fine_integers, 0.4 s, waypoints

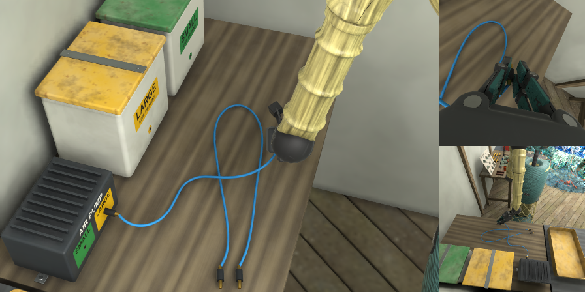R 591 -211 898, 33 -63 -70, -89 -46 1, 14. Base. Camera 302 726 1933, 29 -61 -74, -90 -43 0
59052,-21066,89789,22048,-13295,9189,1430,0,0,0

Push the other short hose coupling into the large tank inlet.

62325,-20117,90172,25613,-8397,10609,35,0,0,1
